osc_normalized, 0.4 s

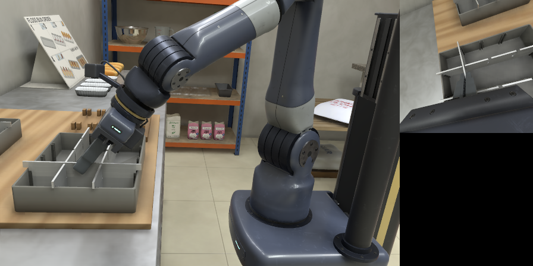R 487 170 69, 61 -1 -79, -1 -100 0, 2. Base. Camera 358 726 329, -11 -94 -33, -99 10 7

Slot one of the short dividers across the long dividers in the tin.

[0.001, 0.004, -0.027, 0.000, 0.000, 0.000, 0.76, 0.000, 0.000, 0.000]
